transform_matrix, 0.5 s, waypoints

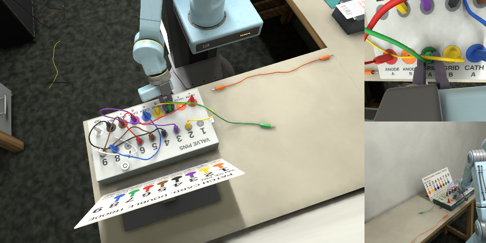R 479 -281 80, 53 7 -84, 12 -99 -1, 13. Camera 871 -313 780, -42 7 -91, 30 95 -7
matrix: 0.837 0.124 0.534 0.479 0.101 -0.992 0.073 -0.281 0.538 -0.007 -0.843 0.080; gripper: 0.013

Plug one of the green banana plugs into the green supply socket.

matrix: 0.839 0.124 0.530 0.478 0.101 -0.992 0.073 -0.281 0.535 -0.008 -0.845 0.080; gripper: 0.000
